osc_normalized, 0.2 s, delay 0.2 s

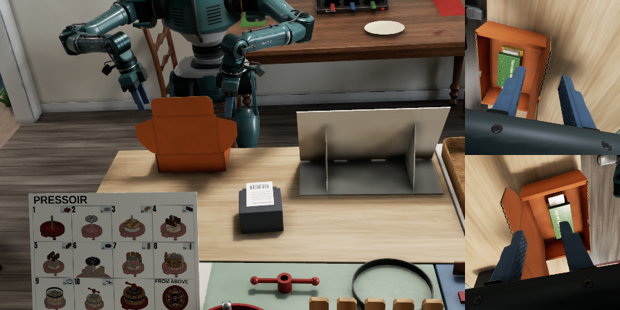R 509 -137 237, 1 21 -98, -100 5 0, 40. L 555 143 227, -1 -17 -99, 100 0 -1, 40. Base. Camera 2100 371 1021, -84 -13 -52, -9 99 -9

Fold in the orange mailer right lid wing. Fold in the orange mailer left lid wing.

[0.017, -0.003, -0.005, -0.007, -0.001, -0.003, 0.27, 0.000, 0.000, 0.003, 0.000, 0.000, 0.000, 0.27, 0.000, 0.000, 0.000]
